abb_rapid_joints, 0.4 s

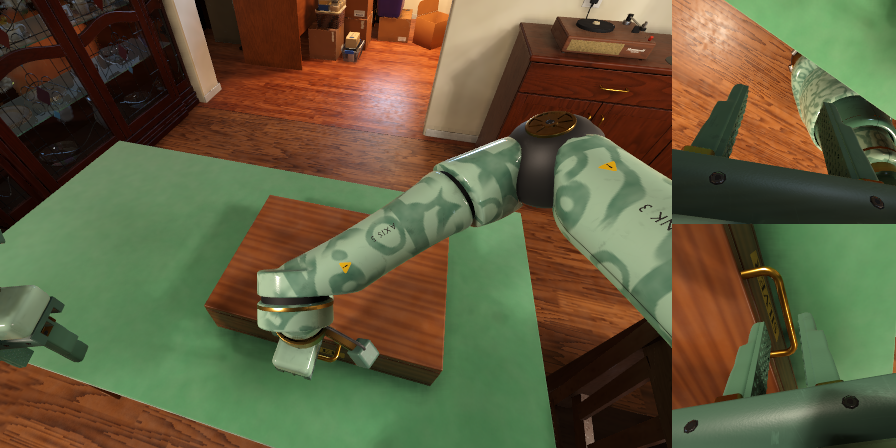R joints 89 5 -113 112 -136 89 17, 315 13 137, 11 -3 -99, -93 35 -11, 24. L joints 119 83 -124 139 113 -97 85, 300 333 242, 0 0 -100, 0 -100 0, 56. Torso joints 388. Base. Head -6 49. Camera 127 -7 642, 66 -6 -75, -10 -100 0
T_ROB_R: MoveAbsJ [89.0,5.4,-112.8,112.3,-136.5,88.9,16.9], vmax, fine, tool0;
T_ROB_R: g_MoveTo 24.0;
T_ROB_L: MoveAbsJ [118.8,83.3,-124.2,138.7,113.3,-97.2,84.6], vmax, fine, tool0;
T_ROB_L: g_MoveTo 55.9;
Set_torso [387.6];
Set_base [0.0,0.0,0.0];
Set_head [-5.6,48.7];

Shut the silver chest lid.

T_ROB_R: MoveAbsJ [96.3,18.4,-110.2,121.1,-130.0,89.4,10.1], vmax, fine, tool0;
T_ROB_R: g_MoveTo 75.2;
Set_base [-0.1,-0.1,0.0];
